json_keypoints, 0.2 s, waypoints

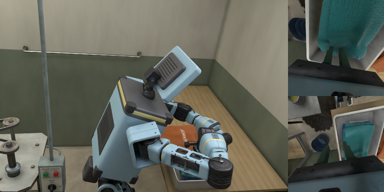R 346 -200 1001, -1 0 -100, -2 100 0, 42. L 518 -120 892, 1 -1 -100, 2 100 -1, 20. Base. Camera -261 -1187 1981, 23 85 -47, 97 -20 11
{"right": {"points": [346.5, -199.9, 1121.4, 346.2, -231.3, 1001.5, 345.2, -169.1, 1001.4]}, "left": {"points": [517.4, -119.2, 1012.2, 518.7, -99.9, 892.1, 517.8, -140.0, 892.3]}, "base": [0.0, 0.0, 0.000]}

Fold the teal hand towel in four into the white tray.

{"right": {"points": [346.3, -200.0, 1121.5, 346.2, -231.3, 1001.5, 345.2, -169.1, 1001.4]}, "left": {"points": [516.8, -118.4, 1011.1, 518.0, -103.8, 891.1, 517.3, -134.5, 891.2]}, "base": [0.0, 0.2, 0.000]}
